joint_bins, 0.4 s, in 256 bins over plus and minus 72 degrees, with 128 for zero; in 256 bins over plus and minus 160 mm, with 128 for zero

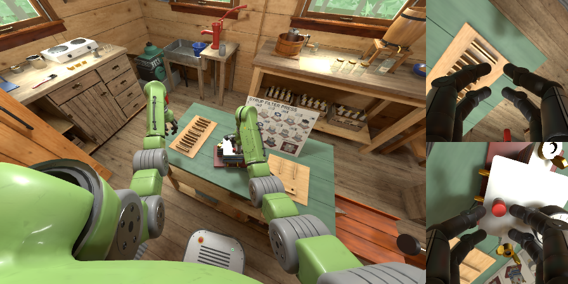R joints -21 32 12 64 127 138 118, 584 -7 155, 1 0 -100, 87 49 1, 29, tips 18 -21 147, 18 24 147, -18 23 146, -18 -23 146. L joints 21 16 54 41 57 -144 -27, 563 382 220, 0 0 -100, -46 89 0, 14, tips 18 15 146, 18 -15 146, -18 -15 147, -18 15 147. Torso joints 796. Base. Camera 106 19 834, 58 14 -80, 24 -97 0

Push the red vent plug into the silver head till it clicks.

128 126 138 128 116 144 116 66 128 128 128 128 128 128 128 127 128 128 129 128 128 128 128 128 128 128 128 29 128 128 128 128 128 128 128 128 128 128 128 128 128 128 128 128
